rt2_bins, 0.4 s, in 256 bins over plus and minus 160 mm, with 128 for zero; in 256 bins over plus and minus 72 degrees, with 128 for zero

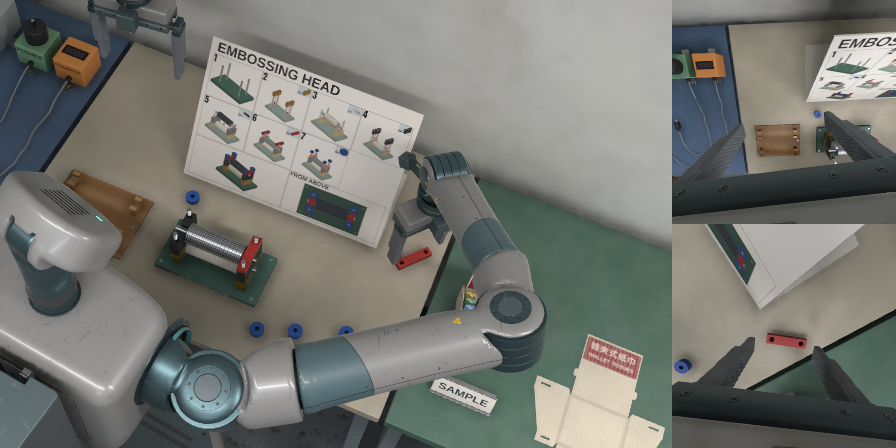R 602 -361 61, -1 1 -100, 84 -55 -1, 93. L 549 209 293, 0 0 -100, 22 -98 0, 128. Base. Camera -295 -490 1617, 48 16 -86, 47 -87 10

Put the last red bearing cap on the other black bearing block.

0 129 128 128 128 129 128 69 128 128 128 128 128 128 0 128 128 128
